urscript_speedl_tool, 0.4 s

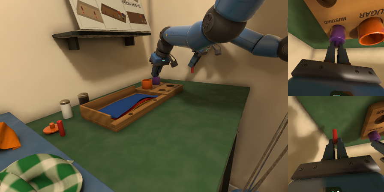R 266 131 881, -39 85 35, -67 0 -74, 13. L 52 161 831, -26 83 49, -88 0 -47, 12. Base. Camera 249, -2 33 94, 100 6 0

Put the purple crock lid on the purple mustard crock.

speedl(in_tool([0.000, 0.000, 0.000, 0.00, 0.00, 0.00]), a=5) # right
rq_move(234) # right
speedl(in_tool([-0.012, 0.001, -0.022, 0.00, 0.00, 0.00]), a=5) # left
rq_move(234) # left
set_base([0.000, 0.000, 0.000])
